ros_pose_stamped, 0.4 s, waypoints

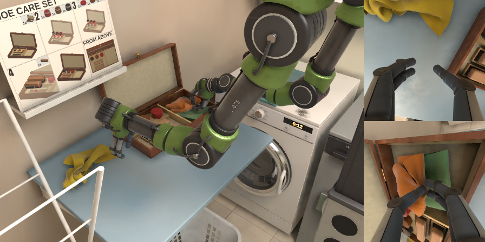R 657 -232 941, 48 4 -88, -87 -8 -48, 0, tips 0 -4 145, 12 8 148, -12 10 146. L 620 217 987, 13 0 -99, 26 -97 3, 35, tips 0 27 146, 12 -25 146, -12 -26 147. Base. Camera -179 808 1815, 53 -61 -59, -75 -66 -1
right_pose: {position: {x: 0.6569, y: -0.2324, z: 0.9413}, orientation: {x: -0.716, y: 0.653, z: -0.167, w: 0.181}}
right_gripper: {position: 0.0000}
right_thumb: {thumb_x: 0.0000, thumb_y: -0.0042, thumb_z: 0.1448}
right_index: {index_x: 0.0115, index_y: 0.0083, index_z: 0.1478}
right_middle: {middle_x: -0.0115, middle_y: 0.0101, middle_z: 0.1459}
left_pose: {position: {x: 0.6204, y: 0.2169, z: 0.9872}, orientation: {x: 0.989, y: 0.131, z: 0.065, w: 0.007}}
left_gripper: {position: 0.0352}
left_thumb: {thumb_x: 0.0000, thumb_y: 0.0267, thumb_z: 0.1456}
left_index: {index_x: 0.0115, index_y: -0.0254, index_z: 0.1464}
left_middle: {middle_x: -0.0115, middle_y: -0.0257, middle_z: 0.1466}
base: {forward: 0.0000, left: 0.0000, turn_left: 0.000}

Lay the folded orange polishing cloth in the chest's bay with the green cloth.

right_pose: {position: {x: 0.6550, y: -0.2320, z: 0.9404}, orientation: {x: -0.716, y: 0.653, z: -0.168, w: 0.181}}
right_thumb: {thumb_x: 0.0000, thumb_y: 0.0078, thumb_z: 0.1378}
right_index: {index_x: 0.0115, index_y: -0.0057, index_z: 0.1408}
right_middle: {middle_x: -0.0115, middle_y: 0.0021, middle_z: 0.1419}
left_pose: {position: {x: 0.6206, y: 0.2170, z: 0.9870}, orientation: {x: 0.989, y: 0.131, z: 0.064, w: 0.007}}
left_gripper: {position: 0.0358}
left_thumb: {thumb_x: 0.0000, thumb_y: 0.0270, thumb_z: 0.1456}
left_index: {index_x: 0.0115, index_y: -0.0261, index_z: 0.1468}
left_middle: {middle_x: -0.0115, middle_y: -0.0264, middle_z: 0.1469}
